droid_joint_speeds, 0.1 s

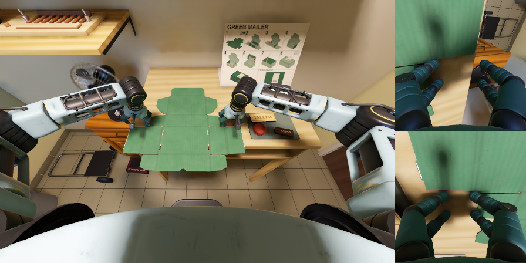R joints 75 43 -89 101 69 -78 -29, 498 -155 878, 17 0 -99, 0 100 0, 30, tips 18 -25 131, 19 21 130, -19 25 131, -19 -25 131. L joints 76 51 -90 103 60 -92 -35, 496 283 892, 16 33 -93, -5 94 33, 63, tips 19 38 131, 19 -41 131, -19 -38 131, -19 38 131. Torso joints 706. Base. Head 0 58. Camera 120 -1 1391, 53 0 -85, 0 -100 0

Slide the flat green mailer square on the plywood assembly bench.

[0.00, 0.00, 0.00, 0.00, 0.00, 0.00, 0.00, 0.56, 0.000, 0.000, 0.000, 0.000, 0.000, 0.000, 0.000, 0.000, 0.000, 0.000, 0.000, 0.000, 0.00, 0.00, 0.00, 0.00, 0.00, 0.00, 0.00, 0.40, 0.000, 0.000, 0.000, 0.000, 0.012, -0.002, 0.000, 0.000, 0.000, 0.000, 0.000, 0.000, 0.000, 0.000, 0.000, 0.00, 0.00, 0.00]
